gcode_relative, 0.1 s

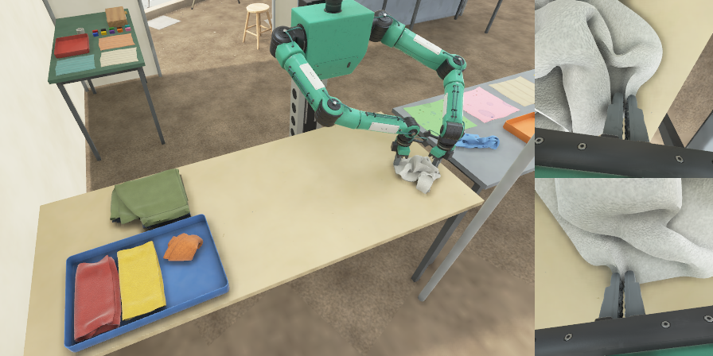R 552 156 795, 0 0 -100, 88 -48 0, 4. L 639 307 795, 0 0 -100, -20 98 0, 4. Base. Camera 1423 -798 1870, -66 23 -72, 34 94 -2

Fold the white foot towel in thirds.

T1 G91 G1 X1.3 Y-1.7 Z6.7 A0.0 B0.0 C0.5 S0.0
T2 G91 G1 X0.8 Y-0.9 Z7.7 A0.0 B0.0 C1.5 S0.0
